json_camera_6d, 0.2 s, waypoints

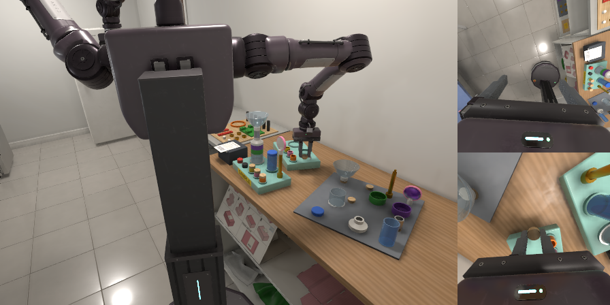R 339 8 1226, 5 90 44, -100 2 7, 26. L -444 -359 1123, 5 89 44, 99 -9 9, 110. Base. Camera 662, -5 -90 -44
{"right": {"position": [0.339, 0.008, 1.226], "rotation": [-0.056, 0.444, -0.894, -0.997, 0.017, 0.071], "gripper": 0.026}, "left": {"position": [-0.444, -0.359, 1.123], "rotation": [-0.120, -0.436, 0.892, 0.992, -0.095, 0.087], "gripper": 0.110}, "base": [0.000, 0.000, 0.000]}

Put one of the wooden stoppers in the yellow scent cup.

{"right": {"position": [0.322, -0.017, 1.269], "rotation": [-0.055, 0.444, -0.894, -0.997, 0.019, 0.071], "gripper": 0.000}, "left": {"position": [-0.444, -0.359, 1.124], "rotation": [-0.120, -0.435, 0.893, 0.992, -0.095, 0.087], "gripper": 0.110}, "base": [0.000, 0.000, 0.000]}
